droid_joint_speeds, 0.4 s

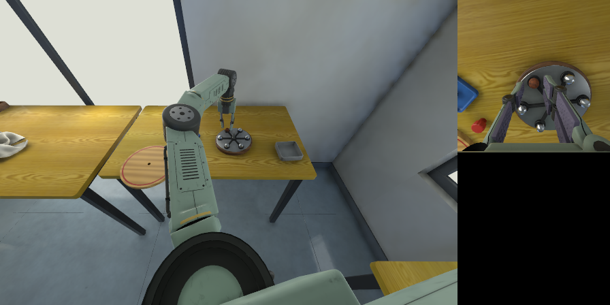R joints -9 100 102 49 75 87 -16, 884 -174 69, -1 0 -100, -38 -93 0, 36. Torso joints 592. Base. Camera 233 -19 580, 65 -17 -74, -24 -97 0

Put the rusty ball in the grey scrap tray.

[0.00, -0.05, 0.02, 0.01, 0.02, -0.05, 0.00, 0.70, 0.000, 0.000, 0.000, 0.000]
